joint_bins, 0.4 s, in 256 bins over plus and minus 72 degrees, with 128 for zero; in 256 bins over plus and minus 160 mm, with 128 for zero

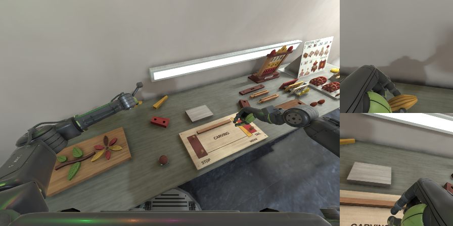R joints 2 78 -8 113 81 -47 27, 439 -337 865, -2 38 -93, 100 4 -1, 0, tips 15 38 124, 16 56 126, 6 43 74, -10 40 66, -21 39 60. L joints 60 38 -72 90 21 -73 119, 630 212 817, 41 -28 -87, -61 -79 -3, 10, tips 15 -29 124, 16 -64 125, 7 -44 63, -10 -42 57, -22 -42 51. Torso joints 362. Base. Head 0 49. Camera 100 -2 1328, 66 0 -75, 0 -100 0

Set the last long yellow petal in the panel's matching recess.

128 128 128 128 128 128 128 0 128 128 128 128 128 128 128 128 128 128 128 128 128 128 128 128 151 127 144 144 154 104 0 128 128 128 128 128 128 128 128 128 129 127 127 128 128 128 127 128 128 128 128 128
